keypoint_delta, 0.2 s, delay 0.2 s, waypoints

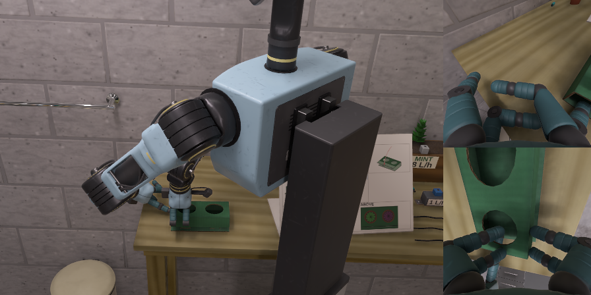R -88 895 1064, -1 98 21, 2 21 -98, 32, tips 19 -24 109, 19 25 109, -19 25 109, -19 -24 109. L -164 901 1193, 55 53 64, 71 11 -70, 25, tips 19 -25 104, 19 -66 131, -19 22 85, -19 99 108. Base. Camera 927, 2 52 85, 100 -4 0

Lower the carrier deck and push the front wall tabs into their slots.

R499503503501499498501498506t500500500i500498499m500498499r500498501 L503510496490498513498492506t500500500m500500500r500486513 B500500500
